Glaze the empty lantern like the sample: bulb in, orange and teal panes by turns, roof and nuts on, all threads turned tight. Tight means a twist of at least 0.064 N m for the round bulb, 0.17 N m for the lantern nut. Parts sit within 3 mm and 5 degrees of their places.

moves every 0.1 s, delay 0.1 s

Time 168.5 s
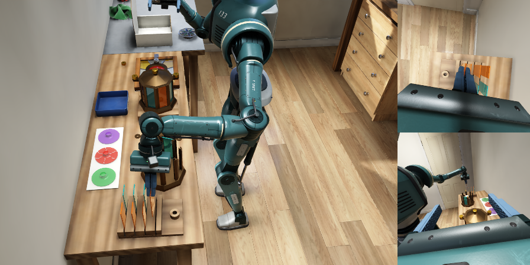C543 R466660616502507400400492498110e512714680 L468708411497591459400500506002e541673450

L495472540499521500500
L495487549500521500500
L495496554500521500500e508506501
L495500556501521500500e506500500
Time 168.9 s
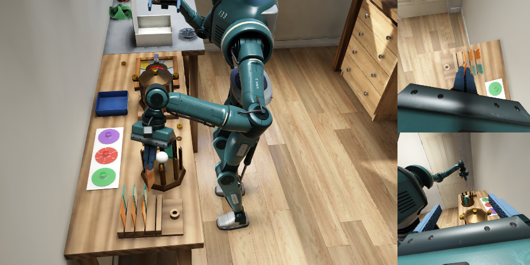C543 R466660616502506400400492498110e512714680 L466695426486591461406500535002e544672449

L495502557501520499500
L495501557501520500500
L495501557501520500500
L494501557501521500500
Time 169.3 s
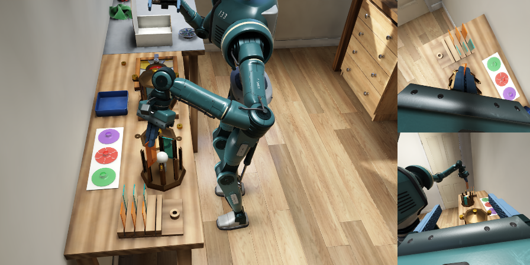C543 R466659616502507400400492498110e512714680 L464695449475591467420500561002e546671449

L494501556501520500500e492486497
L495502555501519500500e486493499
L496504547501517500500e485505501
L497507537501514500500e484513504
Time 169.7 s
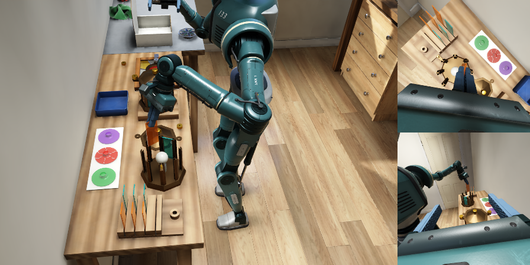C543 R466659616502507400400492498110e512714680 L462695472467591475441501581002e542666448

L498511523501508500500
L499512510
L499508502
L500504501
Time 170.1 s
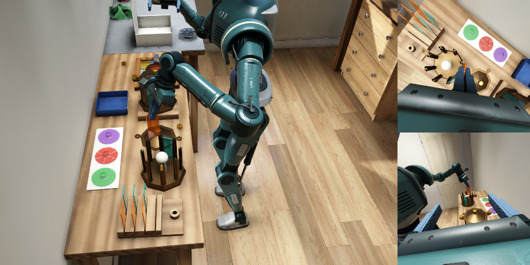C543 R466660616502507400400492498110e512714680 L461698482464591480452500588002e538671449

hold
L500501500
hold
hold
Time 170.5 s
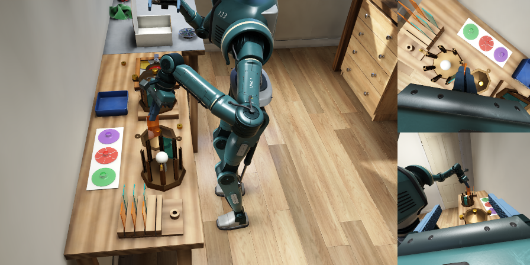C543 R466660616502507400400492498110e512714680 L461700483464591481452500588002e538671449

hold
L499499500
L498500499499500500500
L498503499
L499506500
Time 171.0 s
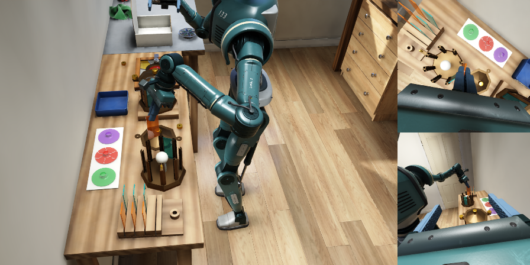C543 R466660616502507400400492498110e512714680 L461700483464591480452500588002e538672450

L500510500
L501514500
L501521500
L500529500
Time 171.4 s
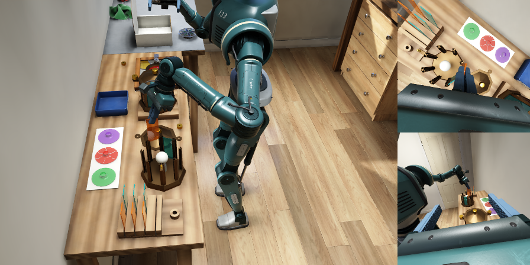C543 R466660616502507400400492498110e512714680 L461704482464591480452501588002e539672450

L500535500
L500537500
L500534500
L501529500
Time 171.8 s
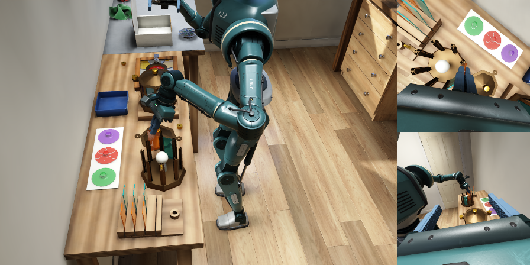C543 R466660616502507400400492498110e512714680 L461716482464591480452501588002e542674450

L501521500
L500514500
L500508499
L500505499
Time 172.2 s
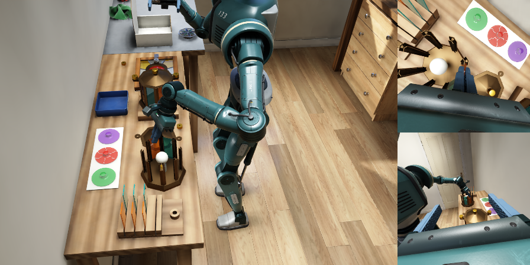C543 R466660616502507400400492498110e512714680 L461727482464591480453501588002e543678451

L501503500
hold
hold
hold
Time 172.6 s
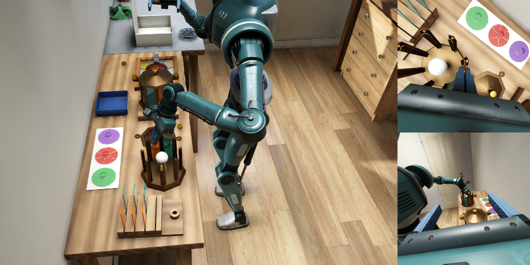C543 R466660616502507400400492498110e512714680 L461729482464591479453501588002e543678451

L500501499500500499518
hold
hold
hold
L500499501
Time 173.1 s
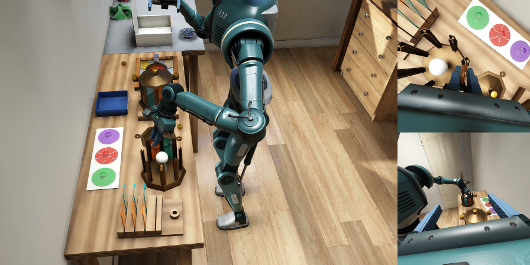C543 R466660616502507400400492498110e512714680 L461729482464591479453501588020e543679451

hold
hold
hold
L500488500
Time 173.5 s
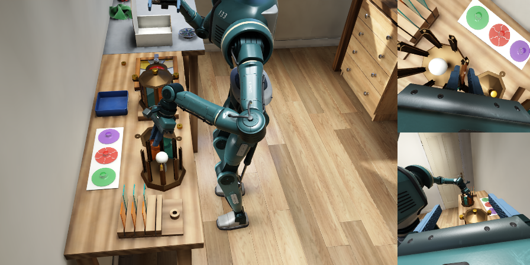C543 R466660616502507400400492498110e512714680 L461729482464591479453501588020e543679451

L500475497500499500500
L499469484500491500500
L498472468500481500500
L497483451500471500500
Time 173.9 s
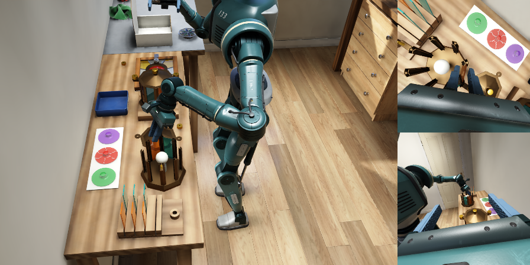C543 R466659616502506400400492498110e512714680 L461721480465591478448501586020e542674450

L497494442500466500500
L498500438500463500500
L498500438500463501500
L498500438500463501500
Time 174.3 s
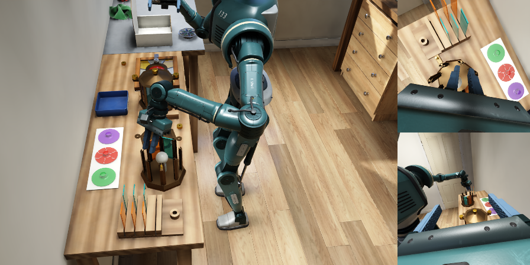C543 R466660616502507400400492498110e512714680 L460716457478591465416501553020e542673450

L498502441499464500500
L499508451500469500500
L499514463500476500500
L500517479499486500500
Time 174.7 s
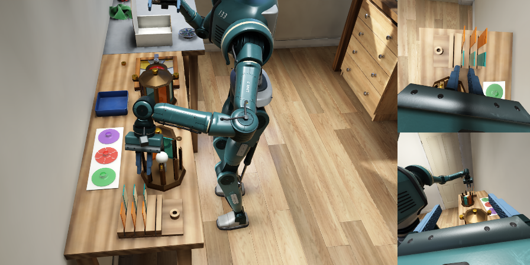C543 R466660616502507400400492498110e512714680 L459717434497591460400500506020e535679452

L499517492
L500511498
L500504500
hold
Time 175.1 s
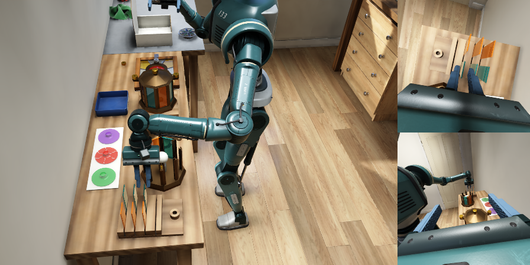C543 R466660616502507400400492498110e512714680 L459723429503591459400500493020e533682453

hold
hold
L500509498
L500517497
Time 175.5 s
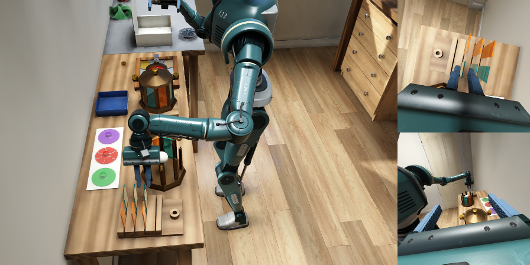C543 R466660616502507400400492498110e512714680 L459723429502591459400500494020e533682453

L500519497
L500515497
L500509498
hold
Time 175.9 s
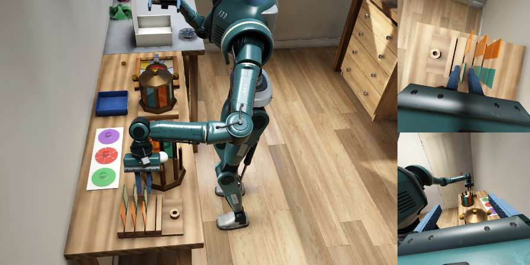C543 R466660616502507400400492498110e512714680 L459731427503591459400500494020e533684454

hold
L500500500500500500496
hold
L500500500500500500496
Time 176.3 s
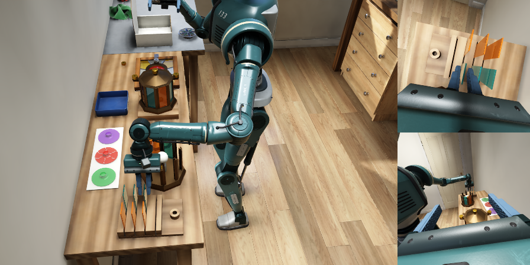C543 R466660616502507400400492498110e512714680 L459731427502591459400500494016e533684454

hold
L500500500500500500497
hold
L500500500500500500497
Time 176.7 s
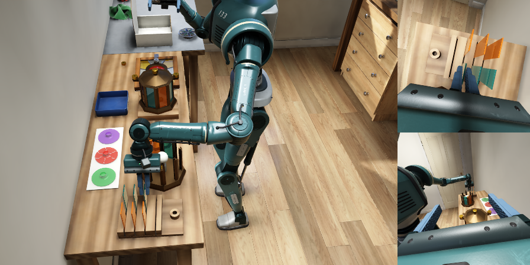C543 R466660616502507400400492498110e512714680 L459731427503591459400500494008e533684454

hold
L500500500500500500497
hold
hold
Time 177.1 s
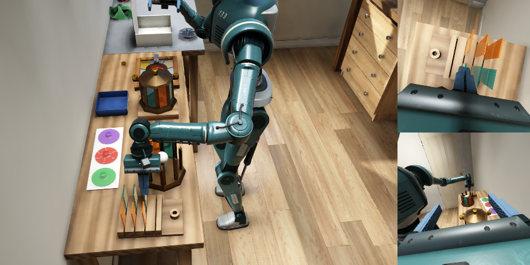C543 R466660616502507400400492498110e512714680 L459731427503591459400500494002e533684454

L500489500500500500506
L499478500
L499467500500501500500
L499461501500502500500
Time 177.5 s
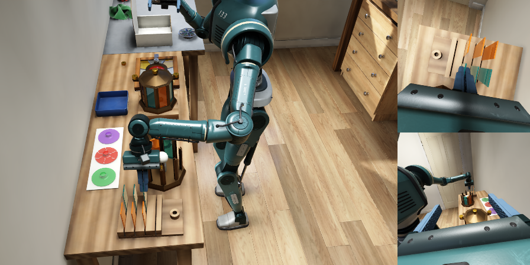C543 R466660616502507400400492498110e512714680 L459725427503591459400500494002e533682454

L500454500500503500500
L500450502500504500500e497480494
L498451511500505500500e496477494
L497456522500506500500e496477495
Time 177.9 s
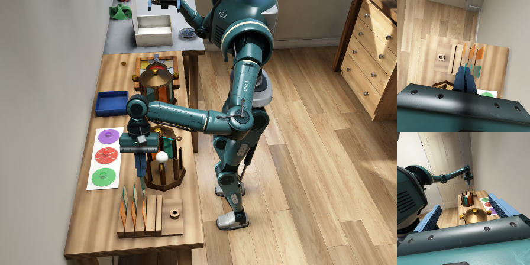C543 R466660616502507400400492498110e512714680 L459706428501591459400500499002e532676452

L496470535500508500500e496483497
L495484546500510500500e495490499
L494495552501510500500e492496501
L494500553501510500500e489497502
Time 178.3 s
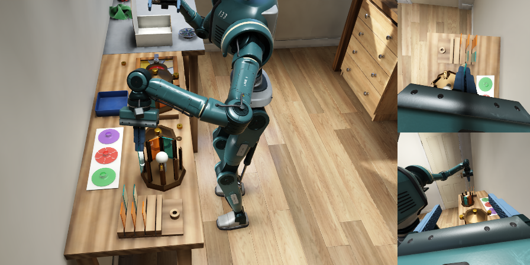C543 R466660616502507400400492498110e512714680 L457695441496591458400500509002e530668450

L494502553501510499500e485496503
L494502551501509499500e482495504
L495504544501508500500e484495504
L496508534501506500500e488496503
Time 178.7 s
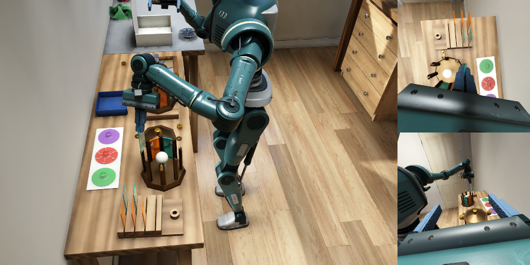C543 R466659616502507400400492498110e512714680 L455694463491591460403500523002e524667451

L498511520e493498502
L499511508500501500500
L500508502
hold
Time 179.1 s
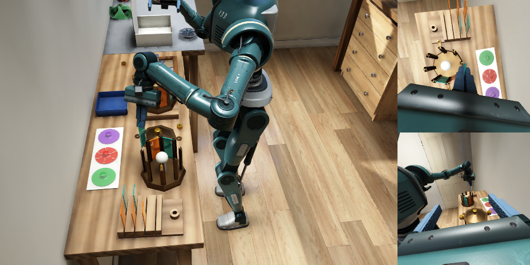C543 R466660616502507400400492498110e512714680 L454699472489591460404500529002e521666452

hold
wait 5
L500501500
L500502501
L500504501
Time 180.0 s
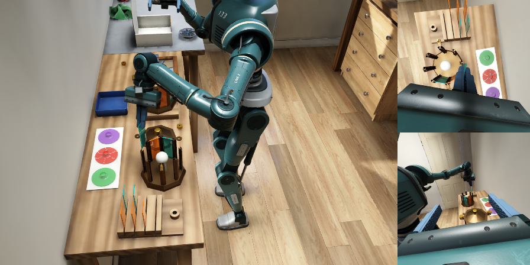C543 R466660616502507400400492498110e512714680 L454699472488591460404500529002e521666452

L500506500
L500510500
L501514500
L501522500
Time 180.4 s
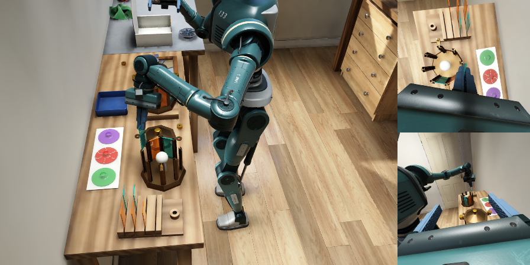C543 R466660616502507400400492498110e512714680 L454701472488591460404500529002e521667452

L500529499
L500535500
L500537500
L501535500
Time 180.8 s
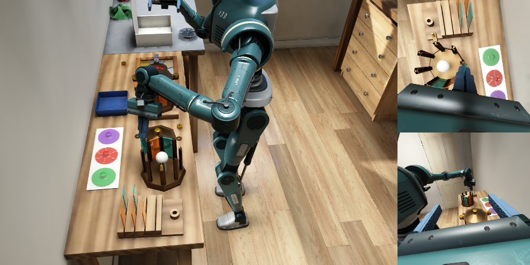C543 R466660616502507400400492498110e512714680 L454713472488591460404500528002e523669452

L501529500
L501521500
L501514500500500499500
L501508500
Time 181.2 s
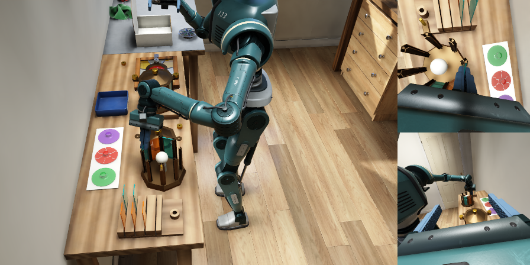C543 R466660616502507400400492498110e512714680 L454726472488591460404500529002e524673453

L501505500
L501503500
hold
hold
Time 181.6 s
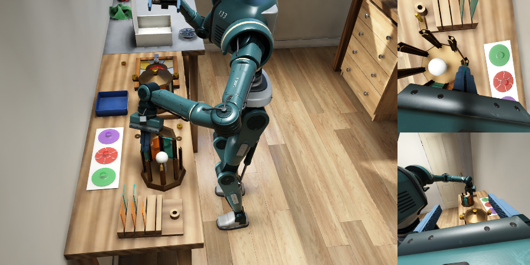C543 R466659616502506400400492498110e512714680 L454728472488591460404500529002e523674453

L501502499500500499518
hold
hold
hold
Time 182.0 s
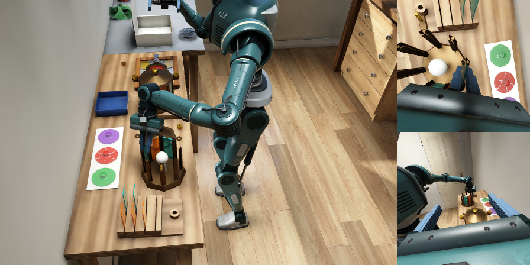C543 R466660616502507400400492498110e512714680 L454729472489591460404501529016e523674453

hold
hold
hold
L500488500
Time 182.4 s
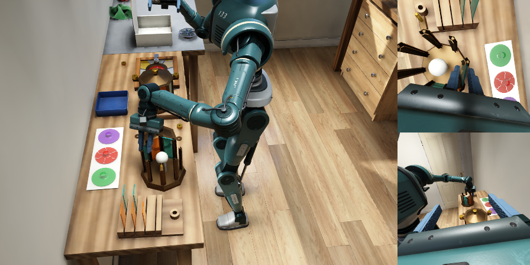C543 R466660616502506400400492498110e512714680 L454729472489591460404501529020e523674453

L500476498
L501468487500498501500
L502470472500495501500
L504481457500493500500
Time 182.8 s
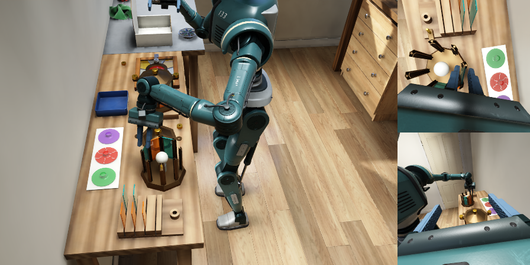C543 R466660616502506400400492498110e512714680 L454719469489591460404500527020e524671452

L505493447500492500500
L506499443499491500500
L506500443499490500500
L505500443500490500500
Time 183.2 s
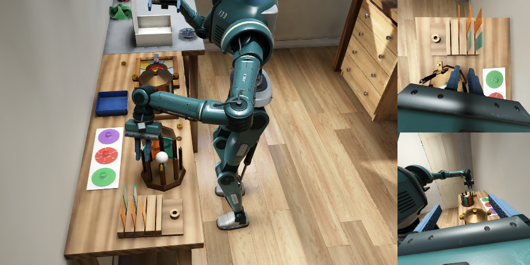C543 R466659616502507400400492498110e512714680 L457716447494591459401501515020e532665449

L505500442500491501500
L506500443499491501500
L506501446499491500500
L504507455499493500500
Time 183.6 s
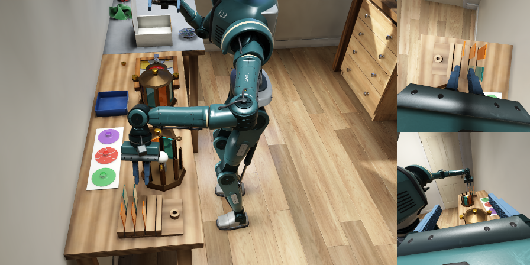C543 R466659616502507400400492498110e512714680 L459716423500591458400500501020e535663449

L503514467499495500500
L502518482500497500500
L501516493
L500509499
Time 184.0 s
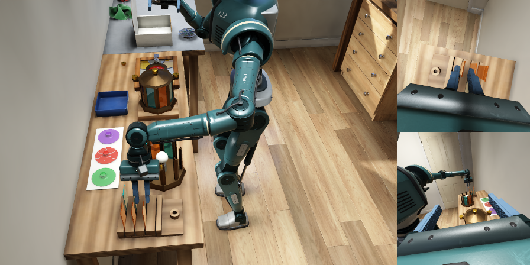C543 R466660616502507400400492498110e512714680 L460721411503591459400501494020e532665449

hold
hold
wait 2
L499509498
L499518497499500500500
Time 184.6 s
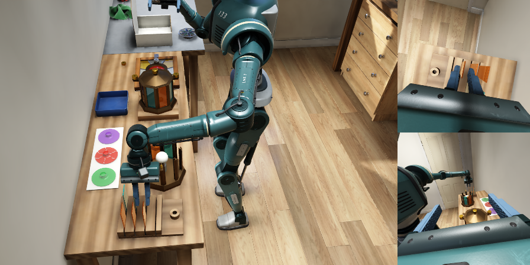C543 R466660616502507400400492498110e512714680 L460723411503591458400500494020e532665449

L499520497
L500516497
L500509498500499501500
L500504500
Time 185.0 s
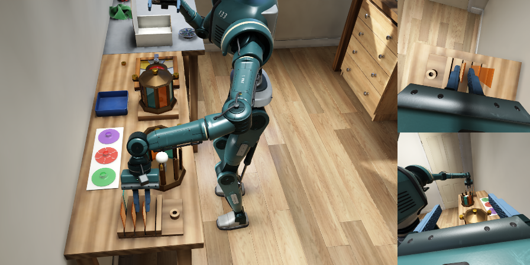C543 R466660616502507400400492498110e512714680 L460730409503590458400500494020e531668450

hold
L500500500500500500496
hold
hold
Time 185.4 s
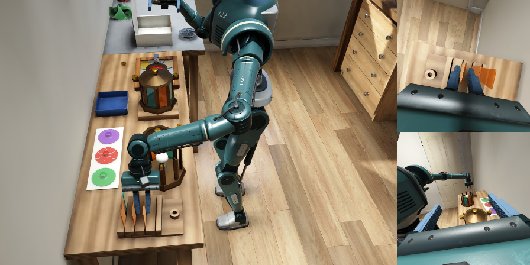C543 R466660616502507400400492498110e512714680 L460731409502591458400500494020e531668450

L500500500500501500496
hold
L500500500500500500497
hold
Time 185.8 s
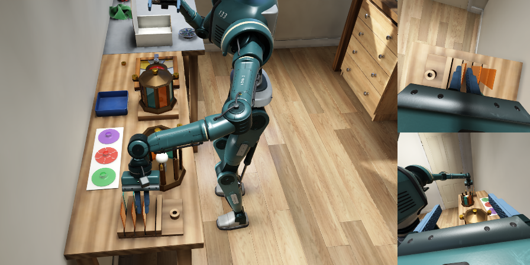C543 R466660616502507400400492498110e512714680 L460731409502590458400500494012e531668450

L500500500500500500497
hold
L500500500500500500497
hold
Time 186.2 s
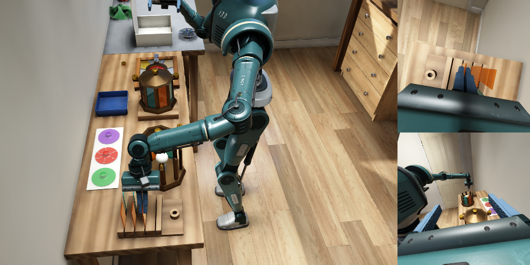C543 R466660616502507400400492498110e512714680 L460731409502591458400500494002e531668450

hold
L499500500500500500506
hold
hold
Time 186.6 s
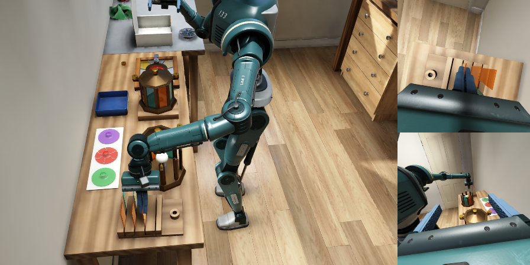C543 R466660616502507400400492498110e512714680 L460731409503591458400500494002e531668450

L500500500
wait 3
L500487500
L500474500
L499461500500504500500
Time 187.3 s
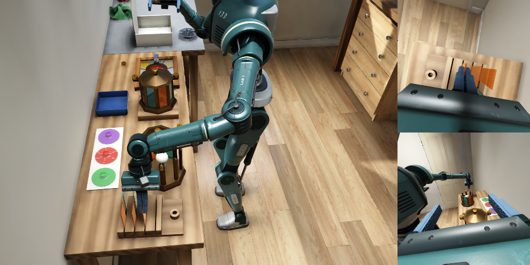C543 R466660616502507400400492498110e512714680 L460729409503591458400500494002e531668450

L499453500500508500500
L499446501500511501500
L498444504499514500500
L497454512499521500500
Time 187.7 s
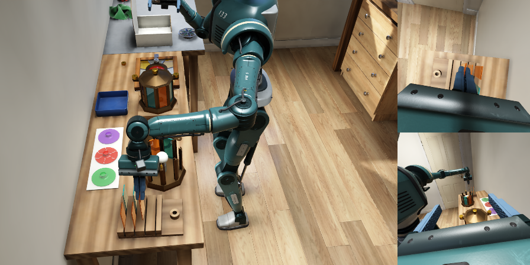C543 R466660616502507400400492498110e512714680 L460711410498591458400500504002e534662449

L495467518500527500500
L495479521500534500500
L494488522500538500500
L495494524500540500500
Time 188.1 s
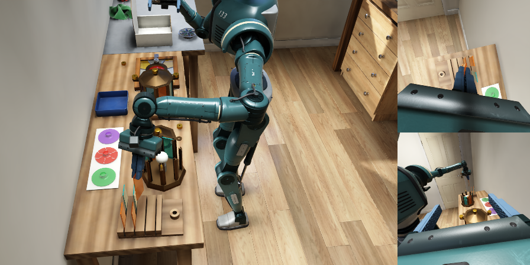C543 R466660616502506400400492498110e512714680 L458696415486591460406500534002e541656447

L495497526500541500500
L495498529500541500500e518491500
L496499530500540500500
L496499531500540501500
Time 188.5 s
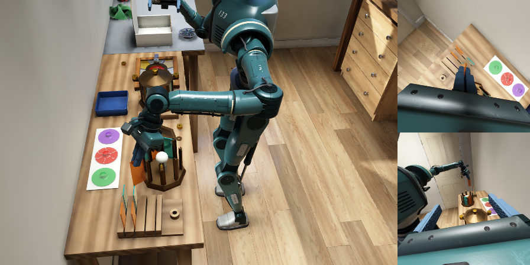C543 R466660616502506400400492498110e512714680 L456694427465591477446500584002e550650448

L497500531500541500500
L498500531499541500500
L498500530499541500500
L499500531500541500500
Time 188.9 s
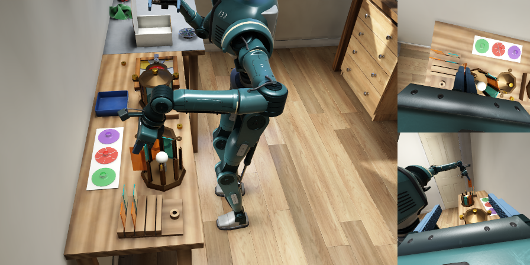C543 R466659616502507400400492498110e512714680 L455694440458591501502500600002e552649448

L499500531500541500500
L500500530500541501500
L500501529500540501500
L501503526499538500500
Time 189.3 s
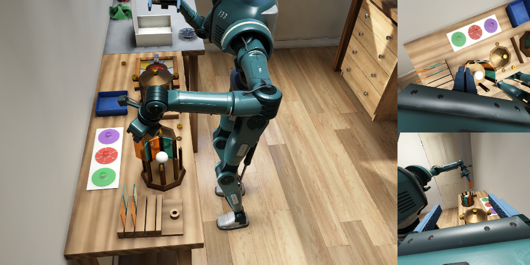C543 R466660616502507400400492498110e512714680 L454694453465591525558500582002e548652447

L501506521499533500500
L501509513500520500500
L501512507
L501509503500501500500
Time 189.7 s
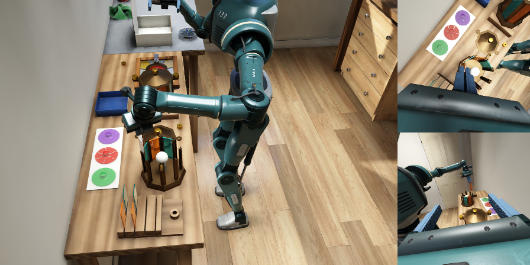C543 R466660616502507400400492498110e512714680 L455695461479591537587500550002e540657448

L500504501
hold
hold
hold
